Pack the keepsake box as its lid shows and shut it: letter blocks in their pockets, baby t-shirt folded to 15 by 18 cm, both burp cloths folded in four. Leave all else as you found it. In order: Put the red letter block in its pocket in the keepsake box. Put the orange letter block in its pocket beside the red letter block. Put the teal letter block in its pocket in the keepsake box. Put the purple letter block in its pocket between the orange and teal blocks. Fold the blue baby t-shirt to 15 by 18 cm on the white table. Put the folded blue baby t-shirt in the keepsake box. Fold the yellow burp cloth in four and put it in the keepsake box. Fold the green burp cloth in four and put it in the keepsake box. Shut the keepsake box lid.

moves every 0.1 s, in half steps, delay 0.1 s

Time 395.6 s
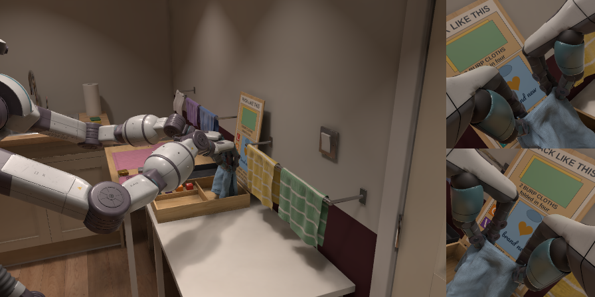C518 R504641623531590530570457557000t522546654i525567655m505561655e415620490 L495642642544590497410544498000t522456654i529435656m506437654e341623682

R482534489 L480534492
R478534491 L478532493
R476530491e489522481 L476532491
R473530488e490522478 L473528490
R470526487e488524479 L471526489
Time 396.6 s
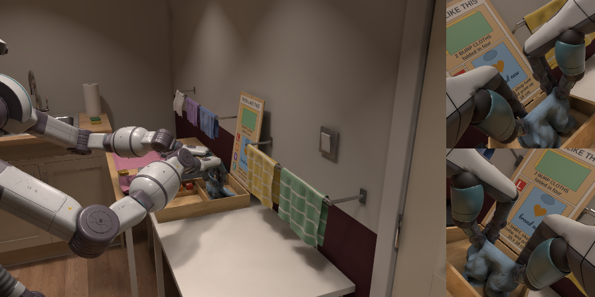C518 R490656617532590530570456557000t522546654i525567655m505561655e408633481 L481656637544590497410544498000t522456654i529435656m506437654e329630683

R464514487 L466516487
R464516487 L464514487500502500500
R466512487 L464512487
R464510487 L464512487
R461510486 L462512488501500502500e474496509
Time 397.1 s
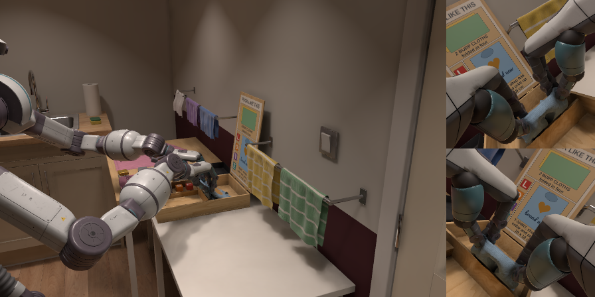C518 R481659613532590530570456557000t522546654i525567655m505561655e403639476 L472660633544590497410544498000t522456654i529435656m506437654e321631684

R463510485 L462510488e474494509
R463510485499500503500 L463508485e473498507
R463508485 L463510485e472500505
R462508488 L461510486
R464508487 L462506488499500503500
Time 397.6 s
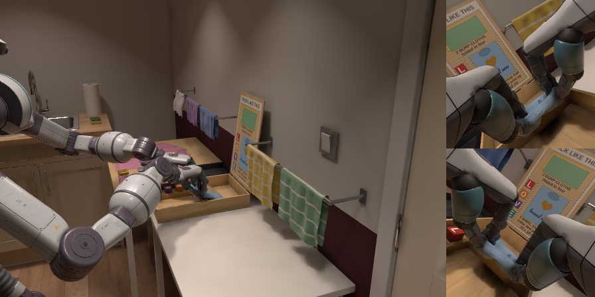C518 R471662610531590530570457557000t522546654i525567655m505561655e399644470 L462663630544590497410544498000t522456654i529435656m506437654e313631686

R463508485e486512479 L462510488
R463508485499500503500e488510479 L463508485
R463508485e488510483 L463510485501500502500
R464508487499500504500e488510483 L464508487499500504500
R464508487498500507500 L464508489498500507500
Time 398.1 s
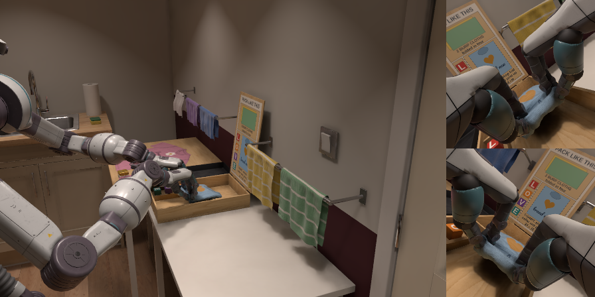C518 R461664606530591530571458557000t522546654i525567655m505561655e395647465 L452665626542591497409542498000t522456654i529435656m506437654e306631687

R464510487497500510500 L464508487496500508500
R468506488496500508500 L468506488496500508500
R473506490496500508500 L473506490498500507500
R480504492 L481506494498500507500
R487504494498500505500 L486504496
